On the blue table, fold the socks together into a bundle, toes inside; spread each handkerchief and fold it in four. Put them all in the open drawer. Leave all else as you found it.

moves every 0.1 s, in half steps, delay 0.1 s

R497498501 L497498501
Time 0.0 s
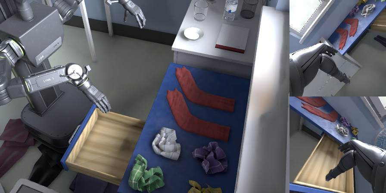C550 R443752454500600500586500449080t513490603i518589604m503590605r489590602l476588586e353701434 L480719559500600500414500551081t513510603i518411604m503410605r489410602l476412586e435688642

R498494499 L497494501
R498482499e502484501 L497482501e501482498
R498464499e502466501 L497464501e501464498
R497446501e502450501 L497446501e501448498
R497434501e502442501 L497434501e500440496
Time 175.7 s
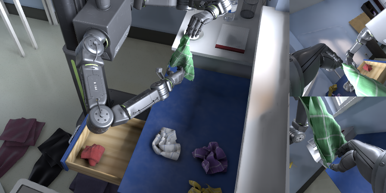C550 R529741498490534593599500510031t513517605i517561605m503561606r489562602l476564592e451720411 L542688497447574459552567553000t510465605i518458605m502457606r489462602l476461592e548704584

R496496514501524498500e532412482
R493492526506520499500e568370493
R493494515502522501500e586336509 Le499502497
R496490500497520501500e570350515
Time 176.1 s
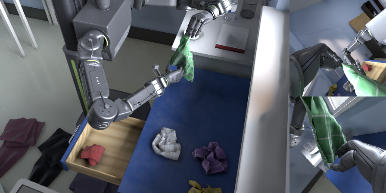C550 R529741501502532595600499498031t513517605i517561605m503561606r489562602l476564592e455708409 L542688496447574459552567553000t510465605i518458605m502457606r489462602l476461592e548705584

R497488489494520501500e542396516 L498500503498500499500
R500486493e515446507
R498486499497508501500e503476502 L497498501
R499490502e500492500
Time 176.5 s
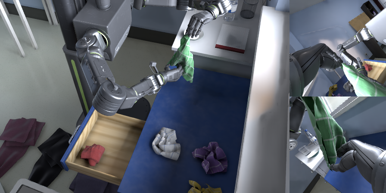C550 R529739500511533594599500488031t513517605i517561605m503561606r489562602l476564592e463688410 L542688497447574458552567553000t510465605i518458605m502457606r489462602l476461592e548705584

R498494503
hold
hold
hold
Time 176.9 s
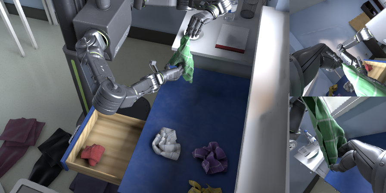C550 R529738500512534593599500487031t513517605i517561605m503561606r489562602l476564592e463687411 L542688497447574458552567553000t510465605i518458605m502457606r489462602l476461592e548705584

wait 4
R501496503t500505500i500495500m500495500r500495500l501495500
R502496504t500506500m500494500e502508501
R504494505i500494500m500494500r500494500l500495500e500512500
R502494504t500505500i500494500m500494500r500494500l500495500e498510499
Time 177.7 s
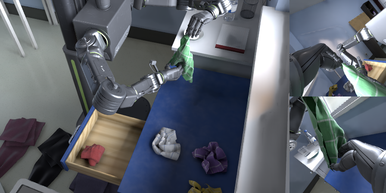C550 R529738501512534593599500487025t513520605i517558606m503558606r489558602l477561592e464687411 L542688497447574458552567553000t510465605i518458605m502457606r489462602l476461592e548705584

R502494504t500505500i500494500m500494500r500494500l500495500e500510500
R501494506i500494500m500494500r500494500l500495500e502510501
Rt500505500i500494500m500494500r500494500l500495500
Rt500505500i500494500m500494500r500494500l500495500
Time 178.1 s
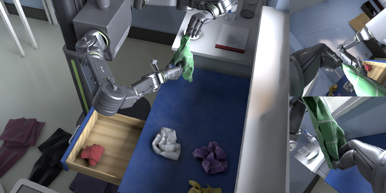C550 R530737501512534593599500487012t513526605i517551606m503551606r489551602l477555592e463689410 L542688497447574458552567553000t510465605i518458605m502457606r489462602l476461592e548705584

R499498502t500505500i500494500m500494500r500494500l500495500
Rt500506499i500493499m500494499r500494500l500495500
Rt500506500i500493499m500494500r500494500l500495500
Rt500506500i500494499m500494500r500494499l500494500
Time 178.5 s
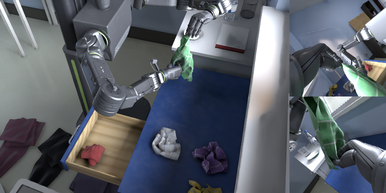C550 R530737501512534593599500487000t513531605i517545606m503544606r489544603l477549592e463689410 L542688497447574458552567553000t510465605i518458605m502457606r489462602l476461592e548705584

Ri500494498m500495499l500494500
Rt500509497l501494500
Rt501519493i499491496m501494496r500499500
Rt502527489i498488495m501492496
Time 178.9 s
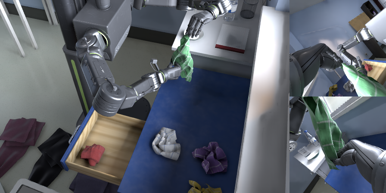C550 R530737501512534593599500487000t513530606i518542605m503540607r489539602l476542592e463689410 L542688497447574458552567553000t510465605i518458605m502457606r489462602l476461592e548705584

Rt503528488i498487494m501492496
hold
hold
hold
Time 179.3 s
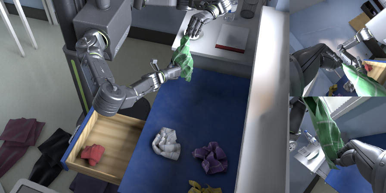C550 R530737501512534593599500487000t512532606i518541605m503540606r489538602l477540592e463689410 L542688497447574458552567553000t510465605i518458605m502457606r489462602l476461592e548705584

hold
R497496493
R499492483
R499488471
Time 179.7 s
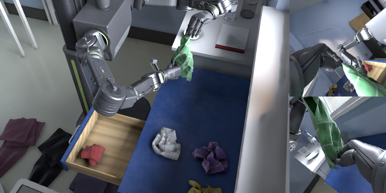C550 R530737501512534593599500487000t512532606i518542605m504540606r489538602l477540592e463689410 L542688497447574458552567553000t510465605i518458605m502457606r489462602l476461592e548705584

R497486463
R498484457
R497484456
R498486461
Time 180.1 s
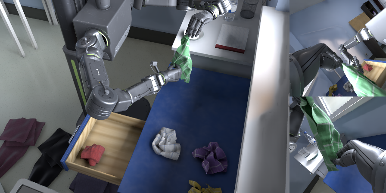C550 R530735495512534593599500487000t512532606i518542605m504540606r489538602l477540592e455691408 L542688497447574458552567553000t510465605i518458605m502457606r489462602l476461592e548705584

R499490471
R499494483
hold
hold
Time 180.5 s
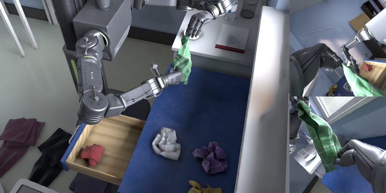C550 R530733490512534593599500487000t512532606i518542605m504540606r489538602l477540592e448696406 L542688497447574458552567553000t510465605i518458605m502457606r489462602l476461592e548705584

hold
hold
hold
hold
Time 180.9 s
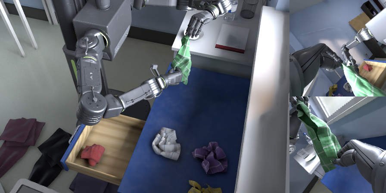C550 R530733489512534593599500487000t512532606i518542605m504540606r489538602l477540592e447696406 L542688497447574458552567553000t510465605i518458605m502457606r489462602l476461592e548705584

hold
R500498504
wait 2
R498498503
hold
